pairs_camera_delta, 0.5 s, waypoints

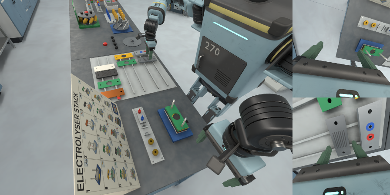R 19 -318 1011, -6 64 76, -28 -74 61, 65. L 188 174 381, -6 65 76, -36 -72 59, 110. Base. Camera 619, 6 -64 -76

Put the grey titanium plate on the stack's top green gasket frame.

R: position x=-10 y=+23 z=+22 | L: position x=+0 y=+0 z=+0 | base forward=+0 left=+0 turn_left=+0.0
